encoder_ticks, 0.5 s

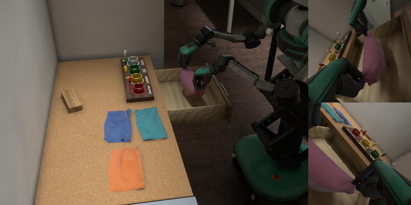R joints 19 33 -10 111 32 -63 1, 558 -239 828, 21 -1 -98, 93 31 20, 0, tips 13 44 123, 26 48 125, 3 49 125, -13 47 121, -28 49 110. L joints 63 34 -70 105 44 -56 14, 518 -12 826, 16 1 -99, -61 79 -9, 0, tips 16 -42 122, 21 -56 125, 4 -53 125, -12 -49 121, -27 -51 109. Torso joints 222. Base. Camera 949 1468 1763, -11 -82 -56, -99 14 -1
2260,2427,1939,3310,2411,1327,2061,0,13,44,123,26,48,125,3,49,125,-13,47,121,-28,49,110,2762,2432,1252,3238,2551,1411,2208,0,16,-42,122,21,-56,125,4,-53,125,-12,-49,121,-27,-51,109,222,0,0,2048

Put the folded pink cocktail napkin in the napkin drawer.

2306,2397,1900,3196,2406,1377,2027,0,17,61,116,20,37,120,4,44,122,-12,47,121,-28,49,110,2762,2385,1247,3103,2624,1458,2125,0,18,-55,117,20,-44,121,5,-50,123,-12,-49,121,-27,-51,109,222,0,0,2048
